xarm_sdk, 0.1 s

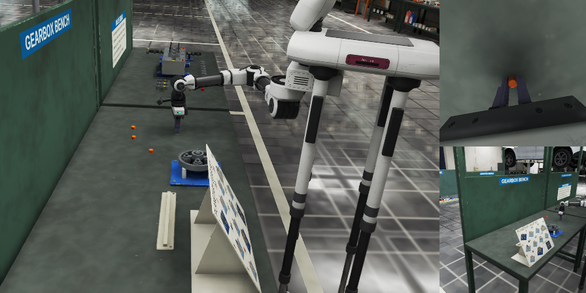R 739 -135 12, 0 0 -100, 46 -89 0, 17. Base. Camera 77 1652 786, 22 -89 -41, -96 -27 7
arm.set_servo_cartesian([739.0, -135.2, 12.0, 179.9, -0.1, 27.7])
arm.set_gripper_position(128)
base.move(0.0, 0.0, 0.0)

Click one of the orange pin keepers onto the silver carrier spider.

arm.set_servo_cartesian([739.9, -136.9, 7.1, 179.8, -0.1, 27.6])
arm.set_gripper_position(58)
base.move(0.1, -0.1, 0.0)
